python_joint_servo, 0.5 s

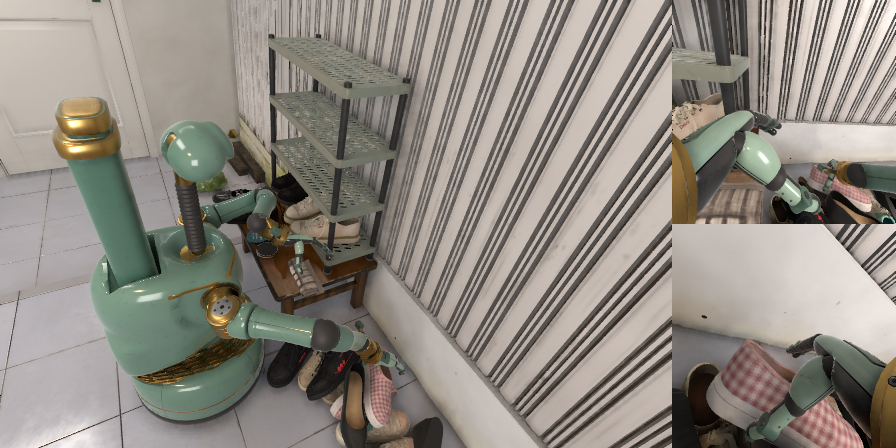R joints 103 43 26 82 47 27 -61, 485 -325 138, 8 14 -99, 82 -58 -2, 81, tips 13 -18 99, 17 94 102, 3 97 101. L joints 97 10 110 127 48 94 -37, 344 -102 442, 19 -76 -62, -97 -24 0, 81, tips 13 16 100, 17 -95 101, 3 -94 103. Torso joints 15. Camera -5 -727 1150, 42 66 -62, 88 -47 9
right.servo_j([1.796, 0.751, 0.458, 1.429, 0.828, 0.465, -1.066])
right.gripper.move(0.081)
right.move_thumb(0.013, -0.018, 0.099)
right.move_index(0.017, 0.094, 0.102)
right.move_middle(0.003, 0.097, 0.101)
left.servo_j([1.701, 0.183, 1.916, 2.217, 0.840, 1.634, -0.646])
left.gripper.move(0.081)
left.move_thumb(0.013, 0.016, 0.100)
left.move_index(0.017, -0.095, 0.101)
left.move_middle(0.003, -0.094, 0.103)
torso.move(0.015)

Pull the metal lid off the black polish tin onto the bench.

right.servo_j([1.740, 0.771, 0.546, 1.592, 0.416, 0.755, -0.871])
right.gripper.move(0.080)
right.move_thumb(0.012, -0.018, 0.099)
right.move_index(0.017, 0.098, 0.099)
